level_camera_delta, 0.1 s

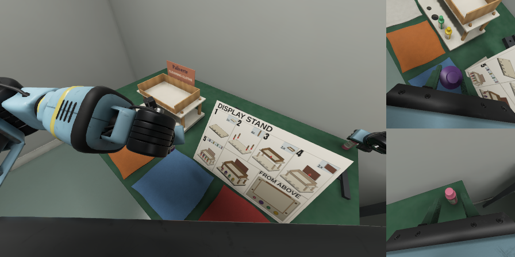R 778 491 362, 53 68 50, 69 0 -73, 48. L -86 343 265, -7 81 58, 99 1 12, 42. Base. Camera 1371, 0 74 67, 100 0 0

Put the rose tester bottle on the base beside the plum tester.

R510513509500500500500 L500500500500500500486 B500500500
